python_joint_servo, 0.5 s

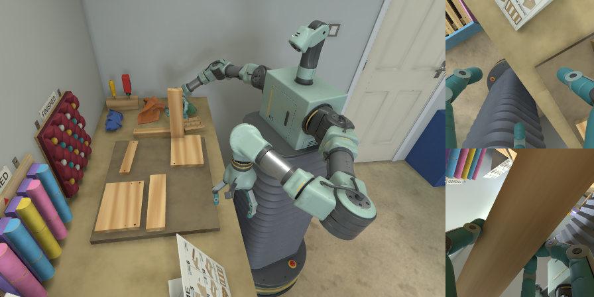R joints 25 78 -60 65 -30 109 -71, 381 -439 184, 31 95 1, -95 31 -1, 54, tips 0 -55 146, 9 23 140, -10 23 140. L joints 97 54 -82 123 -121 122 12, 400 242 274, 0 0 -100, 96 -29 0, 108, tips 0 62 146, 54 -31 146, -54 -31 147. Torso joints 427. Base. Camera 689 689 900, -35 -69 -63, -91 41 6
right.servo_j([0.442, 1.355, -1.053, 1.142, -0.524, 1.902, -1.245])
right.gripper.move(0.054)
right.move_thumb(0.000, -0.055, 0.146)
right.move_index(0.009, 0.023, 0.140)
right.move_middle(-0.010, 0.023, 0.140)
left.servo_j([1.689, 0.936, -1.437, 2.155, -2.119, 2.128, 0.206])
left.gripper.move(0.108)
left.move_thumb(0.000, 0.062, 0.146)
left.move_index(0.054, -0.031, 0.146)
left.move_middle(-0.054, -0.031, 0.147)
torso.move(0.427)
base.move(0.000, 0.000, 0.000)

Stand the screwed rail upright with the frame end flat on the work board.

right.servo_j([0.443, 1.348, -1.049, 1.133, -0.529, 1.908, -1.250])
right.gripper.move(0.039)
right.move_thumb(0.000, -0.014, 0.135)
right.move_index(0.001, 0.000, 0.131)
right.move_middle(-0.001, 0.001, 0.131)
left.servo_j([1.690, 0.933, -1.438, 2.151, -2.119, 2.128, 0.205])
left.move_thumb(0.000, 0.063, 0.147)
left.move_index(0.054, -0.032, 0.147)
left.move_middle(-0.053, -0.031, 0.147)
